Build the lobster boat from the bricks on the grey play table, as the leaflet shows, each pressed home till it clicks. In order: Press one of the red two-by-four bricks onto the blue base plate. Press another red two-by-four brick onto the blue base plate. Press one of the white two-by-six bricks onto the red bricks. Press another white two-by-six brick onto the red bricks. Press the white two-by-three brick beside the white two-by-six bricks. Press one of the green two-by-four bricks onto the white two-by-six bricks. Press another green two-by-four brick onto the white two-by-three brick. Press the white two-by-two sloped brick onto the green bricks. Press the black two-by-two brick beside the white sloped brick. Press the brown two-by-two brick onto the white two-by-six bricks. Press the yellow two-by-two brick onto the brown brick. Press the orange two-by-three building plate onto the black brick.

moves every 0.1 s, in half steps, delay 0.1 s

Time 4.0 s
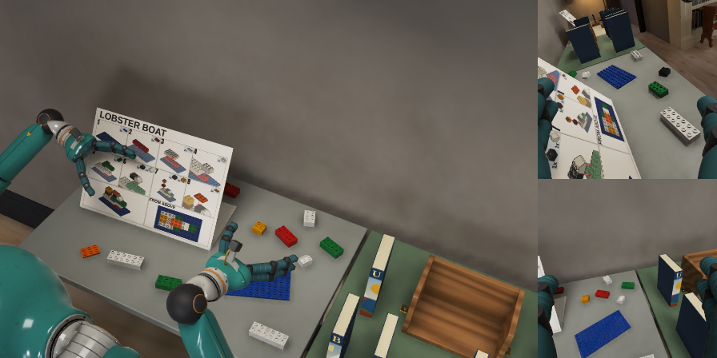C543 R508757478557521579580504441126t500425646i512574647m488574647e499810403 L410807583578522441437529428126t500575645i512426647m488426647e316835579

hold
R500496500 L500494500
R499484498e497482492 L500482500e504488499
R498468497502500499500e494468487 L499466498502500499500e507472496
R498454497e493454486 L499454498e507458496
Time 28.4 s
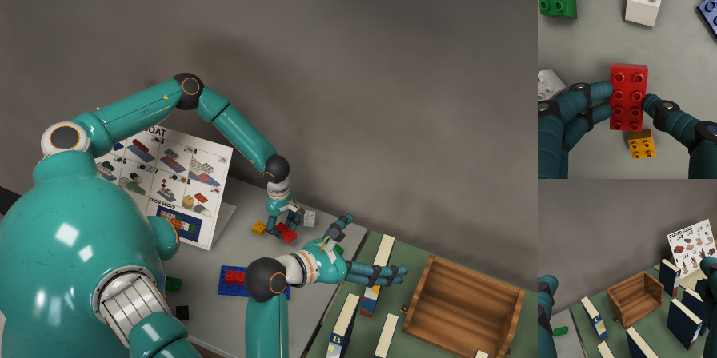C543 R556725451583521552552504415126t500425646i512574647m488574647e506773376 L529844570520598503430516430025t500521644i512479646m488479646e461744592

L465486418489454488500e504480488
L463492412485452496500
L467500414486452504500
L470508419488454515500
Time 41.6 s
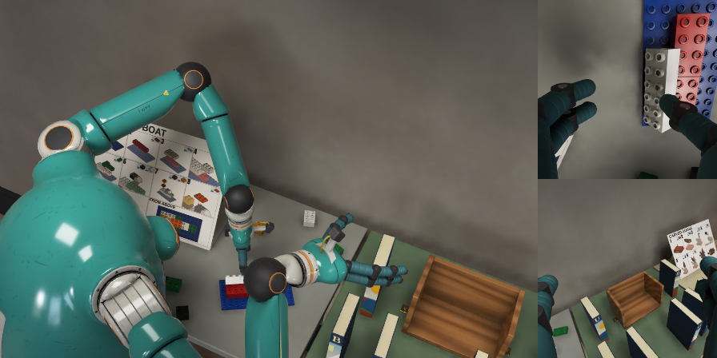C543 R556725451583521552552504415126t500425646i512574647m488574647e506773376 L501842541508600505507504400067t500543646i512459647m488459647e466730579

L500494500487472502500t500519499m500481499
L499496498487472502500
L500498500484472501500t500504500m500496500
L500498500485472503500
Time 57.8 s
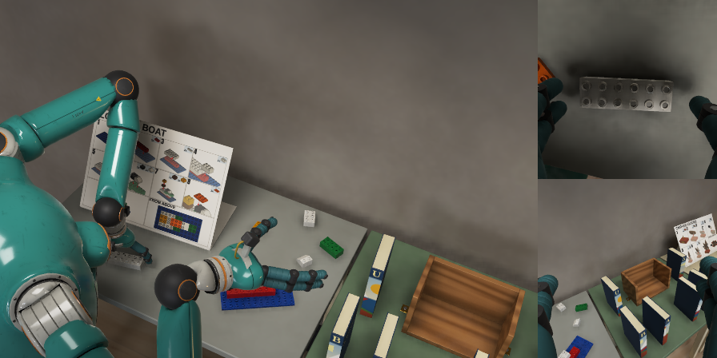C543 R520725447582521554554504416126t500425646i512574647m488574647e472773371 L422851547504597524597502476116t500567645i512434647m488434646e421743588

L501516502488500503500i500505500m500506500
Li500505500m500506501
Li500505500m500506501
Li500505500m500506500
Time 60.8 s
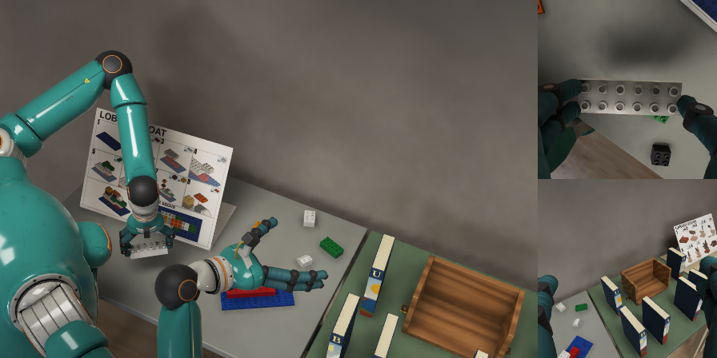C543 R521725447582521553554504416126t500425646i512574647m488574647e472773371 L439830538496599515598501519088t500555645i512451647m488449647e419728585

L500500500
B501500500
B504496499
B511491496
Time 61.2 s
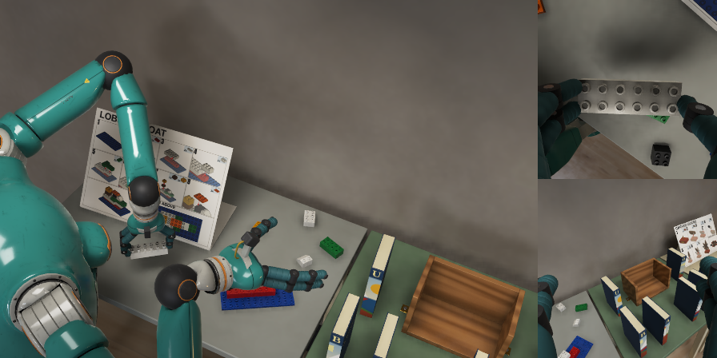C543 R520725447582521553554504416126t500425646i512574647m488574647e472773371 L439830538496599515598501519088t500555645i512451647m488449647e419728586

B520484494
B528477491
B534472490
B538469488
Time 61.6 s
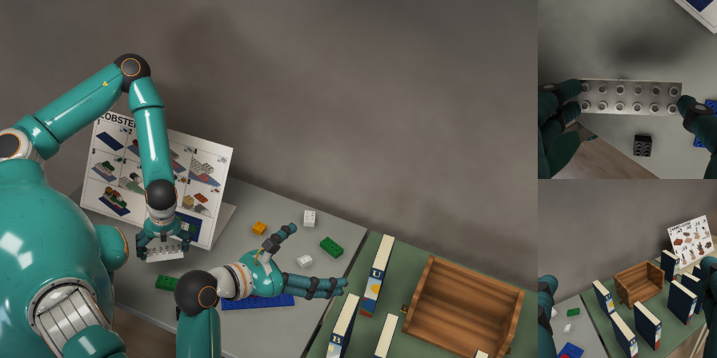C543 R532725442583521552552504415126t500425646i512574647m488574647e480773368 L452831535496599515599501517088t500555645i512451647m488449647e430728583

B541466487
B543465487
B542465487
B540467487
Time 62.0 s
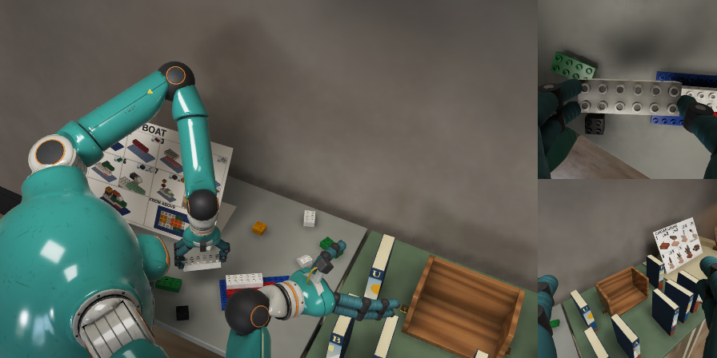C543 R553725432585521548549504413126t500425646i512574647m488574647e498773360 L478830528497599515599501513088t500555645i512451647m488449647e456728577

B536470488
B531474490
B525479493
B517486495
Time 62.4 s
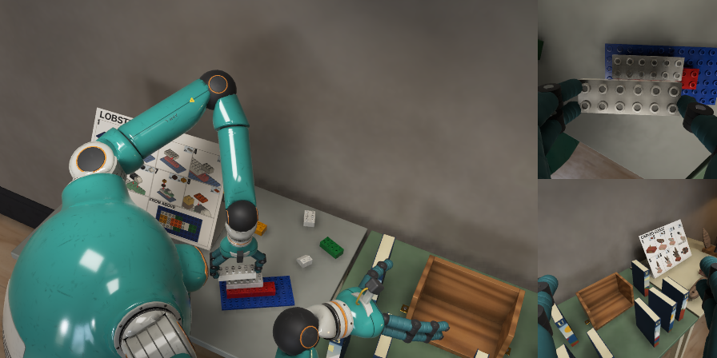C543 R571725423586521546546505411126t500425646i512574647m488574647e514773352 L499831521497599515600501510088t500555645i512451647m488449647e480728571

B509493497
hold
hold
L498500501
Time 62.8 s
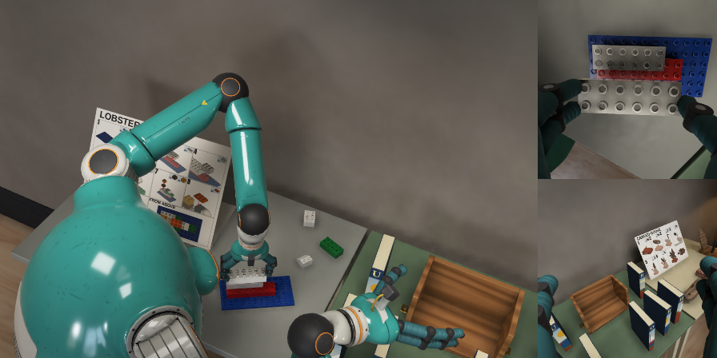C543 R575725421587521545545504411126t500425646i512574647m488574647e519773350 L503831520497599515600501509088t500555645i512451647m488449647e488728568

hold
hold
hold
hold
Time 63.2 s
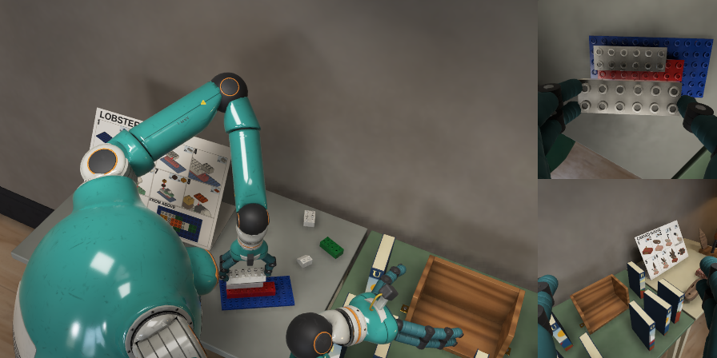C543 R575725421587521545545504411126t500425646i512574647m488574647e519773350 L503831520497599515600501509088t500555645i512451647m488449647e487728569

L500510500
L501520497
L501528497
L502530499
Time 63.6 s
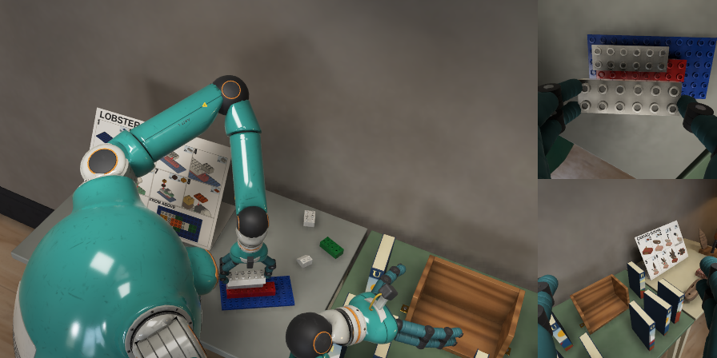C543 R575725421587521545545504411126t500425646i512574647m488574647e519773350 L503833519497599515600501509088t500555645i512451647m488449647e488730568

L500530500502500499500
L499524498
hold
L500504500
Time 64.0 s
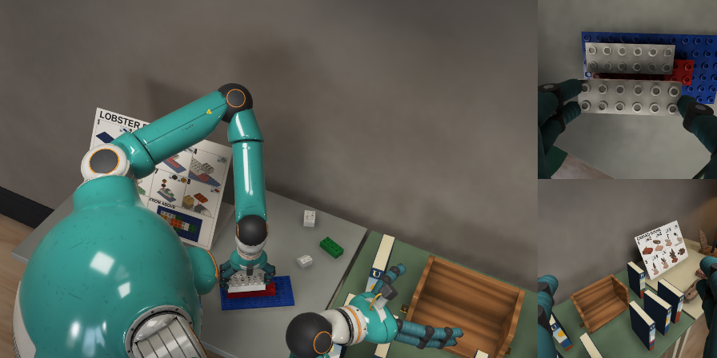C543 R575725421587521545545504411126t500425646i512574647m488574647e519773350 L503839519498599516600501509088t500555645i512451647m488449647e490735567

hold
hold
L500504500507500503500
L502508499513500506500
L502516499512500504500
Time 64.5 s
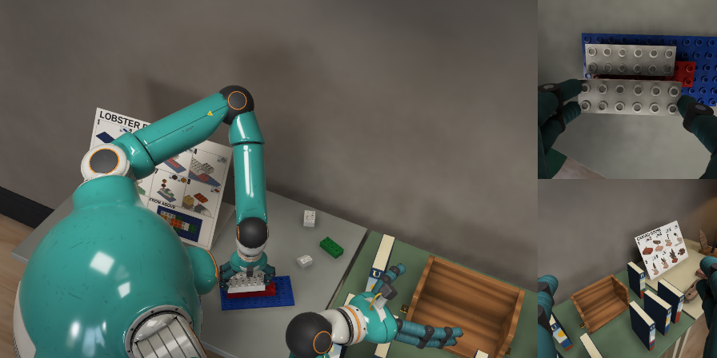C543 R574725421587521545545504411126t500425646i512574647m488574647e519773350 L503840519496598519600502509088t500555645i512451647m488449647e491735566

L500522500508500502500
L499522503
L501516502
L500512500
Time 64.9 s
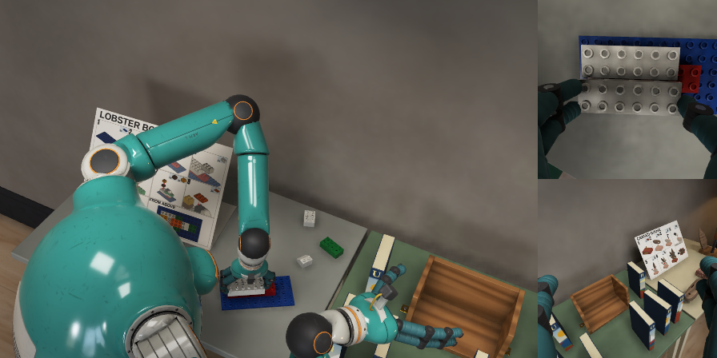C543 R575725421587521545545504411126t500425646i512574647m488574647e519773350 L503844520495597524600503509088t500555645i512451647m488449647e495739561

L500510500
L500508500
L500508500
L500512500496500501500
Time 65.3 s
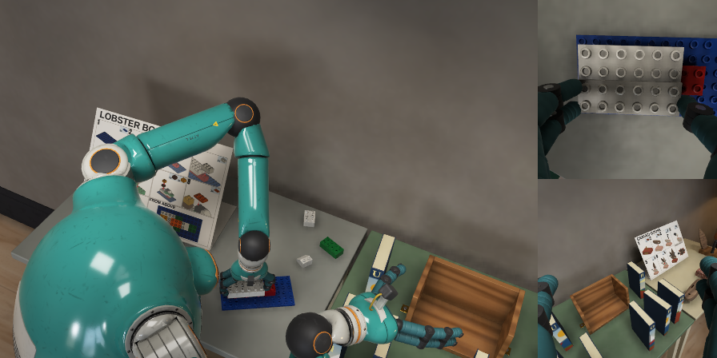C543 R575725421587521545545504411126t500425646i512574647m488574647e519773350 L503846520495597524600503509088t500555645i512451647m488449647e495740561

L499518503491500501500e496508512
L501522504487500502500
L499524506486500500500
L499522506490500499500
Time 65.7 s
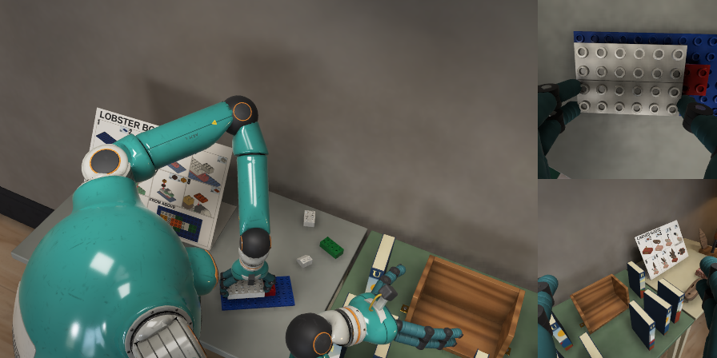C543 R574725421587521545545504411126t500425646i512574647m488574647e519773350 L503847520494598518599504509088t500554645i512450646m488448647e494741563

hold
hold
hold
L498510501498500501500t500471498i500522499m500525498
L499500498501500502500t500490501i500508501m500508501
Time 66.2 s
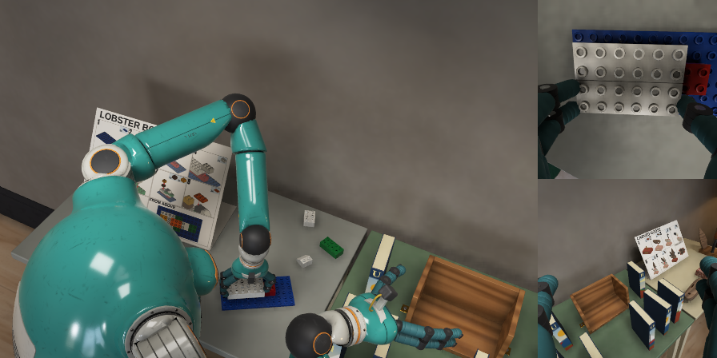C543 R574725421587521545545504411126t500425646i512574647m488574647e519773350 L503847520494599516599504509088t500554645i512450645m488448647e493741566

L499498498t500501500i500499500m500499500
Lt500502500i500498500m500498500
Lt500503500i500497500m500497500
Lt500503500i500496500m500496500
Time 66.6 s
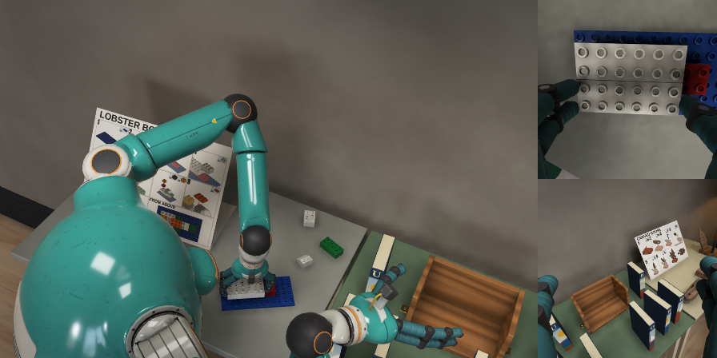C543 R575725421587521545545504411126t500425646i512574647m488574647e519773350 L503847519494598517599505509092t500557645i512449645m488446647e493741565

Lt500509500i500488501m500490500
Lt500506500i500491501m500493500
Lt500503500m500497499
hold
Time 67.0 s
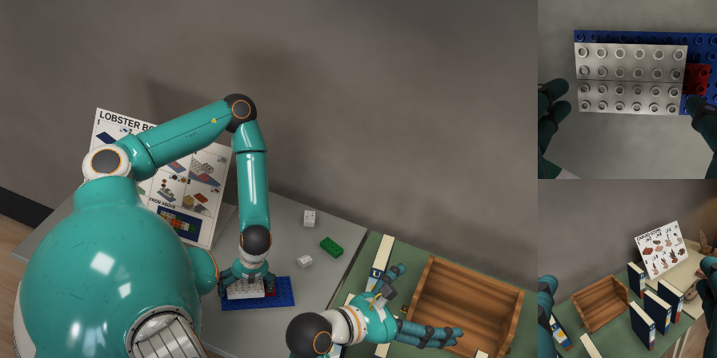C543 R575725421587521545545504411126t500425646i512574647m488574647e519773350 L503847519494598516599505509108t500564645i512438646m488439647e493741565

L500500500t500499500
L500492500
L501482502t500492500i500505500m500505500
L506466508501502494500t500487500i500512500m500513500
L510456519506504487500i500512500m500513500
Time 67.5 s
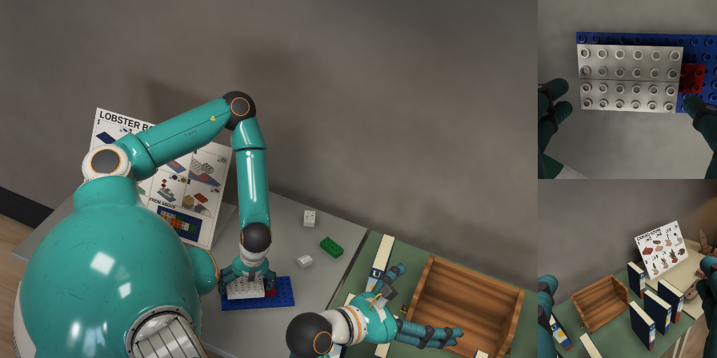C543 R575725421587521545545504411126t500425646i512574647m488574647e519773350 L504844520494598516600504509101t500559645i512440646m488442646e493739566

L521452539509506477500t500493500i500512500m500513500
L533454557509508470500t500496500i500512500m500513500
L543462572508508468500t500496500i500512500m500513500e453460538
L548474583507508471500t500494500i500512500m500505500e449472543
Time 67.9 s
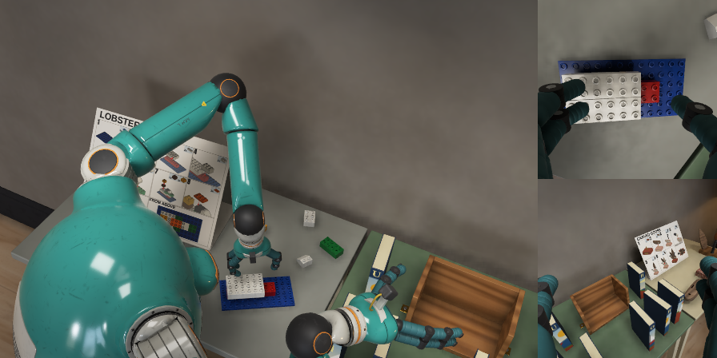C543 R575725421587521545545504411126t500425646i512574647m488574647e519773350 L510834529513597522599486504076t500549645i512456646m488458646e487730571

L553484587506508479500t500492500i500505500m500505500e451486545
L554492589504508488500t500491500i500505500m500504500e454494543
L557496589503508493500t500490500e460496534
L557498589503506498500i500508499m500507499
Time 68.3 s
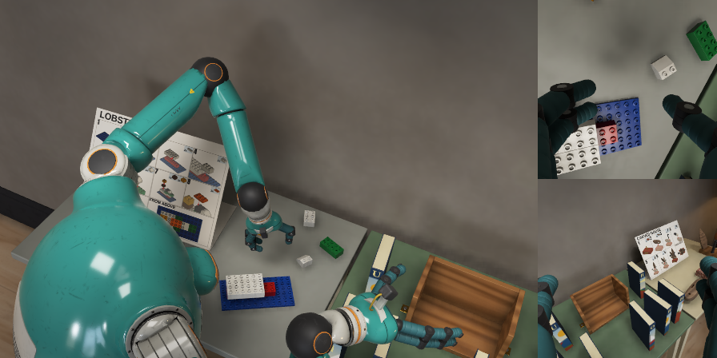C543 R575725421587521545545504411126t500425646i512574647m488574647e519773350 L521831548527593524596473497059t500540645i512464646m488465646e476726580

L555502591503506501500t500498500i500501500m500501500
L556508588502506503500t500493499i500506500m500505500
L556514588504504507500t500499500i500498501m500498501e506514501
L557518587509504511500e522520490
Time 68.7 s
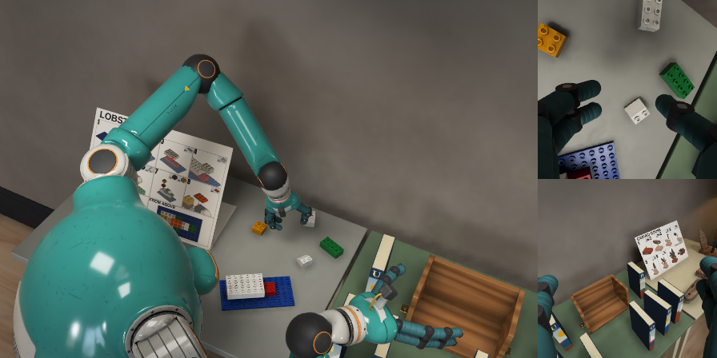C543 R574725421587521545545504411126t500425646i512574647m488574647e519773350 L534831568527593524596475493048t500533645i512469646m488469646e471727585

L557524582514504514500i500497500e540532481
L554536577519502521500e554546469
L545544568523500523500t500501500
L539542556525500519500
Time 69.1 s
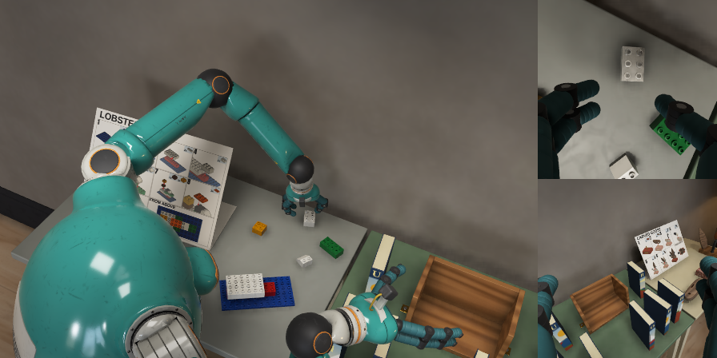C543 R575725421587521545545504411126t500425646i512574647m488574647e519773350 L544837584517593533598486489051t500534645i512467647m488467647e479734581

L526540536520500516500
L515526519514500510500
L506512508
hold
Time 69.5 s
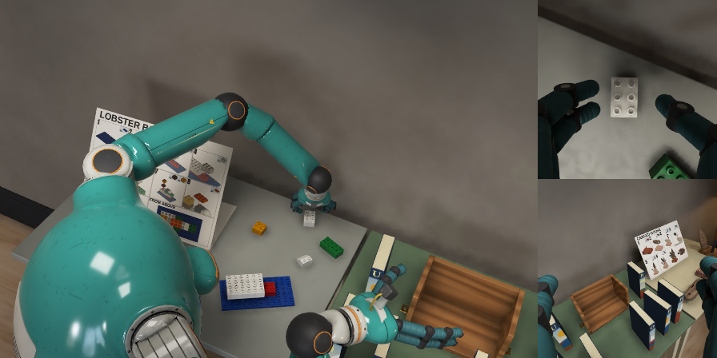C543 R575725421587521545545504411126t500425646i512574647m488574647e519773350 L550845593505589546599501488052t500535645i512466647m488467647e488746573

L500502500502500499500
hold
hold
L500506500492498503500
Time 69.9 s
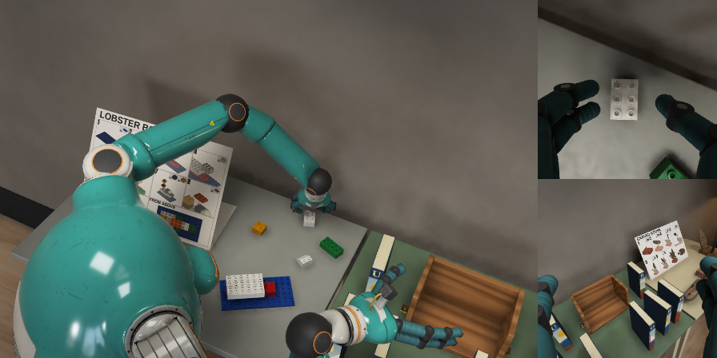C543 R575725421587521545545504411126t500425646i512574647m488574647e519773350 L550845593505588546599500488052t500535645i512466647m488467647e489746573

L499516503483498504500t500496500i500504500m500504500
L499528506476498507500t500495500i500505500m500505500
L502536506474498508500i500505500m500505500
L501534504478498507500t500495500i500505500m500505500
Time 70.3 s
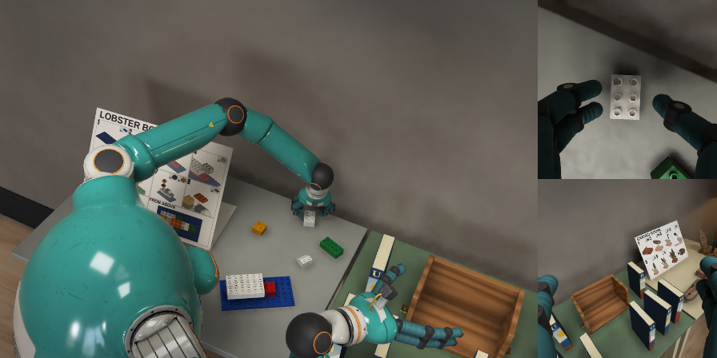C543 R575725421587521545545504411126t500425646i512574647m488574647e519773350 L550849593501594534599503490045t500531645i512470647m488470647e488751574

L501524502488500503500t500495500i500505500m500505500
L500510500496500501500t500495500i500505500m500505500
L500504500t500495500i500505500m500505500
Lt500496500i500505500m500505500
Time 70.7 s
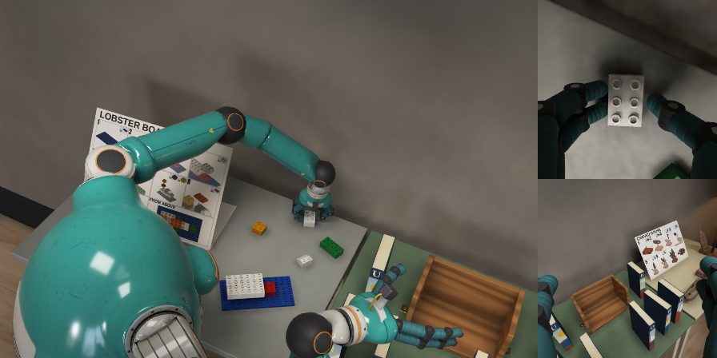C543 R575725421587521545545504411126t500425646i512574647m488574647e519773350 L550854594498596527599505490035t500527645i512474647m488475647e487757575

Lt500496500i500505500m500505500
Lt500500501i500501500m500501500
Lt500488496i500509497m500509497
Lt500475489i500518493m500518493
Lt500467482i500525489m500525489
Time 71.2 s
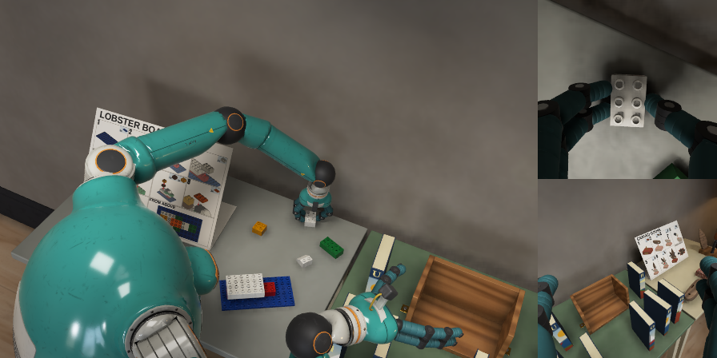C543 R575725421587521545545504411126t500425646i512574647m488574647e519773350 L550854594498596527599504490027t500523645i512478646m488479647e487758575

L500498500t500469484
L500492500t500469484i500526489m500526489
L500482500499500498500t500470485
L499468498498504494500
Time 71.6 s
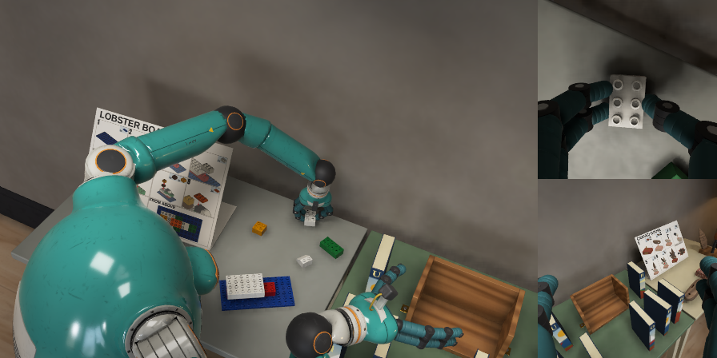C543 R575725421587521545545504411126t500425646i512574647m488574647e519773350 L550853594499596527599504490025t500521644i512479646m488479646e487757575

L496454498497510488500
L493444493496518476500
L488440486497526466500
L482440476501532461500
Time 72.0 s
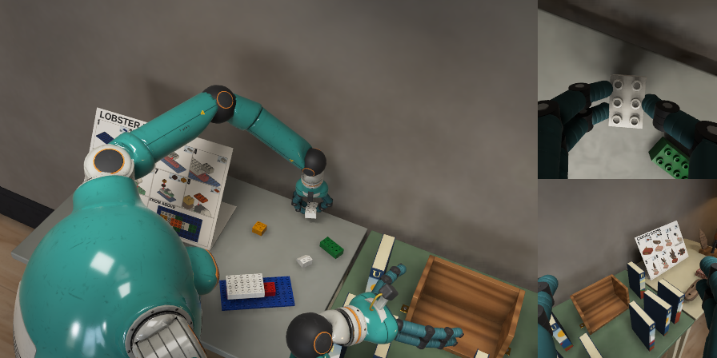C543 R575725421587521545545504411126t500425646i512574647m488574647e519773350 L549843592514596524598491480025t500521644i512479646m488479646e481747581

L477442465503534462500
L473444448506536465500
L470448436511538469500
L466456424516538480500e455472515
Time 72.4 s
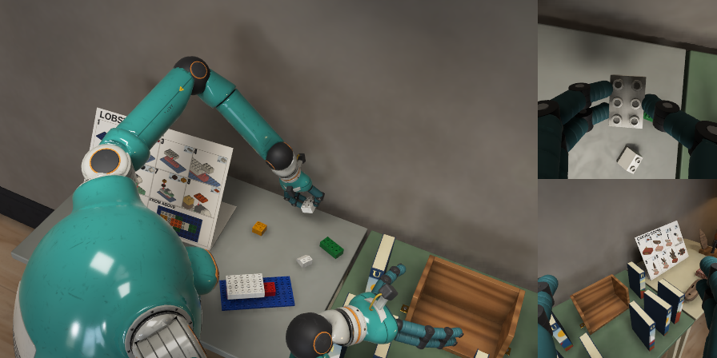C543 R575725421587521545545504411126t500425646i512574647m488574647e519773350 L545830584545587520583467455025t500521644i512479646m488479646e465733591

L465460415521538491500
L462470410523538499500
L460482407523536506500
L459492405524536511500e537478473
